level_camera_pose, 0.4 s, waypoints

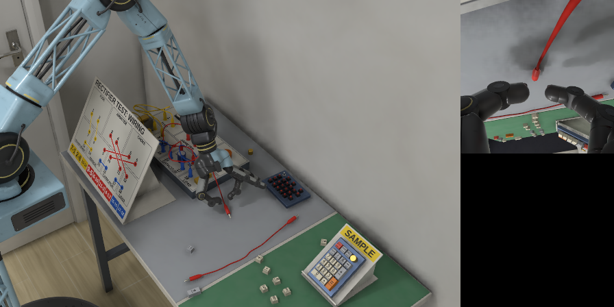R -6 1314 1294, 30 89 -34, 90 -15 41, 19, tips 0 -22 158, 30 125 157, 0 20 160, -30 123 159. Base. Camera 1358, 0 65 76, 100 -1 0
R498829573530589466590485541019t500500500i500500500m500500500r500500500 B500500500

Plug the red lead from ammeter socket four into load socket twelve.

R499833573530589466590485541019m500501500r500502498
